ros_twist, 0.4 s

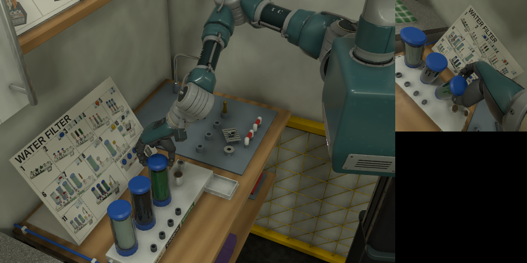R 501 -87 185, 0 1 -100, 100 -3 0, 50, tips 15 14 124, 24 80 126, 6 78 125, -10 43 56, -22 42 51. Base. Camera 282 708 962, 10 -76 -64, -99 -12 -2

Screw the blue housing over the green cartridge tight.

twist: {linear: {x: -0.002, y: 0.001, z: -0.001}, angular: {x: -0.02, y: 0.01, z: -2.01}}
gripper: {position: 0.035}
thumb: {thumb_x: 0.000, thumb_y: 0.000, thumb_z: 0.000}
index: {index_x: 0.000, index_y: 0.000, index_z: 0.000}
middle: {middle_x: 0.000, middle_y: 0.000, middle_z: 0.000}
ring: {ring_x: 0.000, ring_y: 0.000, ring_z: 0.000}
little: {little_x: 0.000, little_y: 0.000, little_z: 0.000}
cmd_vel: {linear: {x: 0.000, y: 0.000}, angular: {z: 0.000}}
